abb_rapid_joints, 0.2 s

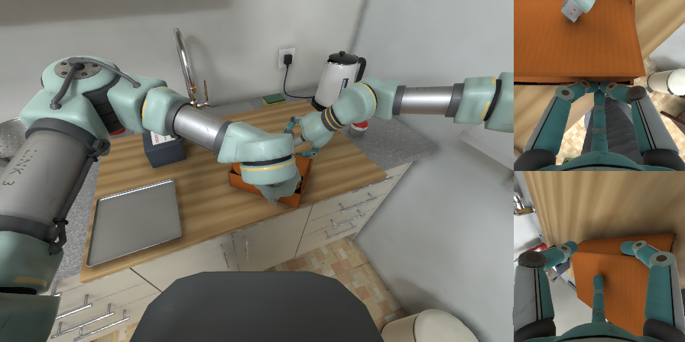R joints 105 39 -116 98 -83 41 23, 584 -96 118, 29 55 -78, -89 -16 -44, 71, tips 0 -44 146, 38 22 146, -37 19 146. L joints 100 10 -99 124 -146 97 7, 436 -60 115, 47 -19 -86, 8 -96 25, 4, tips 0 10 146, 8 -5 147, -9 -5 147. Torso joints 402. Base. Head 0 47. Camera 106 -2 526, 68 0 -73, 0 -100 0
T_ROB_R: MoveAbsJ [105.5,39.1,-115.8,98.3,-82.9,40.5,22.8], vmax, fine, tool0;
T_ROB_R: g_MoveTo 70.8;
T_ROB_R: Set_thumb [0.0,-44.4,146.2];
T_ROB_R: Set_index [37.7,22.5,146.5];
T_ROB_R: Set_middle [-37.3,19.2,146.4];
T_ROB_L: MoveAbsJ [99.7,9.6,-98.9,124.0,-146.5,97.1,7.4], vmax, fine, tool0;
T_ROB_L: g_MoveTo 3.6;
T_ROB_L: Set_thumb [0.0,9.7,146.2];
T_ROB_L: Set_index [8.3,-5.4,146.7];
T_ROB_L: Set_middle [-8.6,-4.7,146.8];
Set_torso [401.6];
Set_base [0.0,0.0,0.0];
Set_head [0.0,46.9];

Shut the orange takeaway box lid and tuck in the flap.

T_ROB_R: MoveAbsJ [106.7,38.3,-117.7,99.9,-86.6,39.2,25.3], vmax, fine, tool0;
T_ROB_R: g_MoveTo 73.6;
T_ROB_R: Set_thumb [0.0,-44.9,146.3];
T_ROB_R: Set_index [37.3,22.0,146.5];
T_ROB_R: Set_middle [-38.9,26.3,147.4];
T_ROB_L: MoveAbsJ [99.6,9.7,-100.0,125.8,-149.9,97.5,9.5], vmax, fine, tool0;
T_ROB_L: g_MoveTo 5.4;
T_ROB_L: Set_thumb [0.0,12.1,147.2];
T_ROB_L: Set_index [7.8,-5.8,146.5];
T_ROB_L: Set_middle [-8.3,-4.8,146.8];
Set_head [-0.2,46.9];
